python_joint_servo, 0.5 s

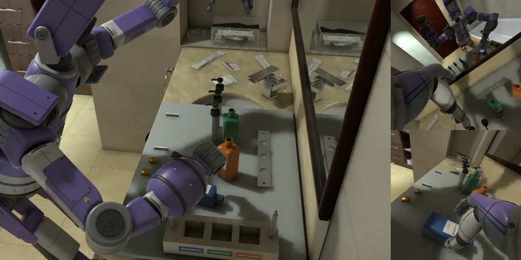R joints 87 33 -67 96 91 -67 -22, 453 -4 96, -23 4 -97, 19 98 0, 70, tips 15 4 124, 23 89 125, 6 89 125, -10 40 66. L joints 124 56 -38 92 73 -115 24, 493 343 486, 0 0 -100, -100 0 0, 96, tips 15 12 123, 21 -106 124, 4 -106 125, -13 -107 122. Torso joints 412. Base. Camera 570 -843 921, -12 79 -60, 99 15 0
right.servo_j([1.510, 0.582, -1.172, 1.681, 1.587, -1.174, -0.386])
right.gripper.move(0.070)
right.move_thumb(0.015, 0.004, 0.124)
right.move_index(0.023, 0.089, 0.125)
right.move_middle(0.006, 0.089, 0.125)
right.move_ring(-0.010, 0.040, 0.066)
left.servo_j([2.162, 0.980, -0.666, 1.604, 1.269, -2.004, 0.424])
left.gripper.move(0.096)
left.move_thumb(0.015, 0.012, 0.123)
left.move_index(0.021, -0.106, 0.124)
left.move_middle(0.004, -0.106, 0.125)
left.move_ring(-0.013, -0.107, 0.122)
torso.move(0.412)
base.move(0.000, 0.000, 0.000)

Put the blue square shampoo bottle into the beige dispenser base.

right.servo_j([1.533, 0.404, -1.120, 1.178, 1.877, -1.416, -0.572])
right.gripper.move(0.071)
right.move_ring(-0.010, 0.041, 0.066)
